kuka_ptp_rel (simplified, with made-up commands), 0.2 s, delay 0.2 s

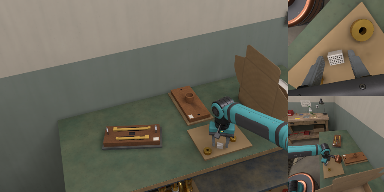R joints 5 -12 118 0 74 41, 521 -37 34, -1 0 -100, 72 70 0, 50. Base. Camera -183 754 1138, 69 -39 -61, -55 -83 -8

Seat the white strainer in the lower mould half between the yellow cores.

PTP_REL {A1 -0.01, A2 -0.13, A3 0.12, A4 -0.08, A5 -0.31, A6 0.03}
GRIP(29.1)
